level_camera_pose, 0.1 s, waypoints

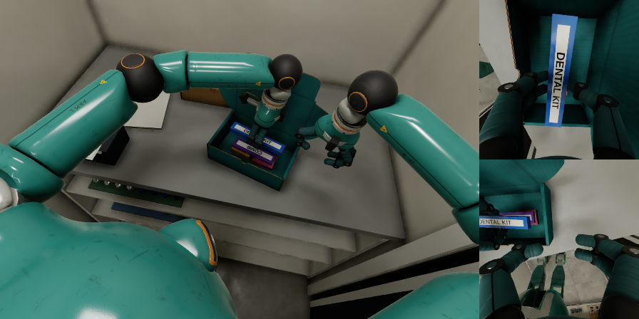R 227 490 351, -3 98 18, 89 10 -44, 44, tips 0 -31 129, 12 30 131, -12 30 131. L 96 560 455, -10 99 5, 46 0 89, 25, tips 0 19 145, 12 -22 147, -12 -24 146. Base. Camera 667, 6 83 55, 100 -7 0
R557622338497598518589510456044t500500500i500500500m500500500 L524640364490599505546500589025t500500500i500500500m500500500 B500500500

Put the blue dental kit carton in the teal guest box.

R557623338497598518590510457044t500499500m500501500 L524652364490599505546500589011t500490496i500511497m500503499
